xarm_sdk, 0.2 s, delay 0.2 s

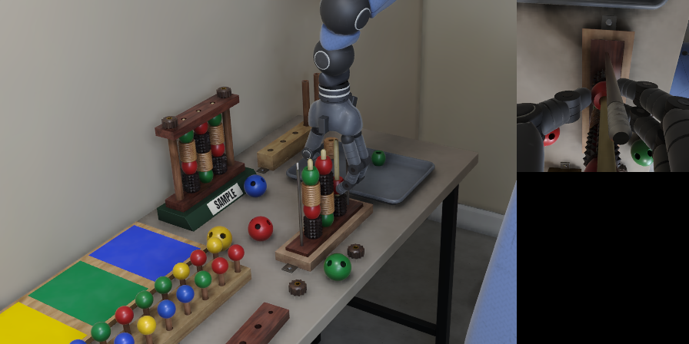R 609 -120 107, 0 1 -100, -99 -14 -1, 23, tips 0 -24 176, 15 23 178, -15 21 178. Base. Camera -247 945 840, 63 -62 -46, -73 -68 -7
arm.set_servo_cartesian([609.4, -120.4, 106.7, -179.7, 0.3, -82.2])
arm.set_gripper_position(128)
arm.move_thumb(0.0, -23.7, 176.2)
arm.move_index(15.2, 22.7, 178.3)
arm.move_middle(-15.2, 20.9, 177.8)
base.move(0.0, 0.0, 0.0)

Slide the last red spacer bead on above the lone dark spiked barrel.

arm.set_servo_cartesian([609.6, -120.6, 103.7, -179.5, 0.2, -82.2])
arm.set_gripper_position(52)
arm.move_thumb(0.0, -23.2, 175.7)
arm.move_index(15.2, 21.7, 177.9)
arm.move_middle(-15.2, 20.4, 177.4)
